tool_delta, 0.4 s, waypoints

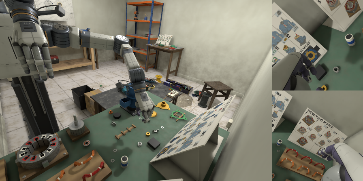R -281 150 389, 1 100 0, 59 0 -81, 96, tips 15 -12 123, 21 106 124, 4 106 125, -13 107 122, -28 104 102. L 53 425 483, 0 100 0, -48 -1 88, 17, tips 17 -24 106, 17 -70 108, 6 -43 74, -10 -40 66, -22 -39 59. Base. Camera 537, 3 48 88, 100 -6 0

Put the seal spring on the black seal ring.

R500500500500500500500r500500500 L520444580501500527501t500500500i500500500m500500500r500500499l500500500 B500500500
